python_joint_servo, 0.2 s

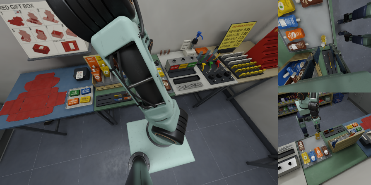R joints -53 32 -61 127 -138 -44 50, 404 6 199, 1 0 -100, -100 -6 -1, 40. Torso joints 439. Base. Camera -15 121 758, 49 -10 -87, -20 -98 0
arm.servo_j([-0.926, 0.556, -1.073, 2.217, -2.415, -0.772, 0.868])
arm.gripper.move(0.040)
torso.move(0.439)
base.move(0.000, 0.000, 0.000)

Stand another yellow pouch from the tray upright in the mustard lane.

arm.servo_j([-0.892, 0.581, -1.040, 2.213, -2.383, -0.757, 0.849])
